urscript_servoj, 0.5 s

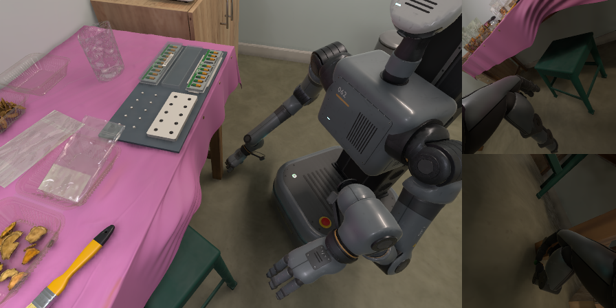R joints -19 30 -14 72 106 -2 -102, 335 -404 32, 24 -26 -94, 93 34 14, 0, tips 17 35 107, 25 55 109, 6 44 68, -13 41 60. L joints 10 19 3 144 19 -115 17, 449 274 575, 0 0 -100, -100 0 0, 96, tips 17 13 122, 29 -106 123, 6 -107 125, -18 -107 121. Torso joints 196. Camera 652 367 1206, -24 -58 -78, -93 37 1
servoj([-0.3337, 0.5215, -0.2372, 1.2485, 1.8556, -0.0435, -1.7811]) # right
rq_move(255) # right
set_thumb([0.017, 0.035, 0.107]) # right
set_index([0.025, 0.055, 0.109]) # right
set_middle([0.006, 0.044, 0.068]) # right
set_ring([-0.013, 0.041, 0.060]) # right
servoj([0.1828, 0.3386, 0.0511, 2.5093, 0.3293, -2.0119, 0.3004]) # left
rq_move(0) # left
set_thumb([0.017, 0.013, 0.122]) # left
set_index([0.029, -0.106, 0.123]) # left
set_middle([0.006, -0.107, 0.125]) # left
set_ring([-0.018, -0.107, 0.121]) # left
set_torso([0.196])

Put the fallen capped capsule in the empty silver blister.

servoj([-0.3907, 0.5827, -0.2720, 1.3286, 1.8782, -0.0074, -1.7467]) # right
rq_move(254) # right
set_thumb([0.018, 0.037, 0.106]) # right
set_index([0.025, 0.052, 0.107]) # right
